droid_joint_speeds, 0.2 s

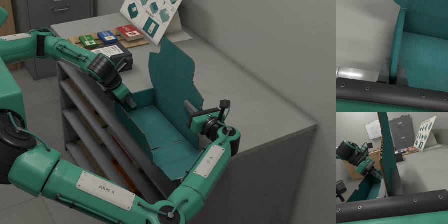R joints 59 39 -59 77 -24 60 -82, 672 -105 920, -2 100 5, 99 2 -10, 3. L joints 69 37 -76 120 43 -92 76, 579 120 814, 55 0 -84, -1 -100 0, 10. Torso joints 490. Base. Camera -73 -1155 1777, 44 69 -57, 86 -51 5

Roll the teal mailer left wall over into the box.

[0.00, 0.00, 0.00, -0.01, 0.00, 0.00, 0.00, 1.00, -0.07, -0.02, -0.05, -0.03, -0.10, 0.02, 0.04, 0.92, -0.001, 0.000, 0.000, 0.00]
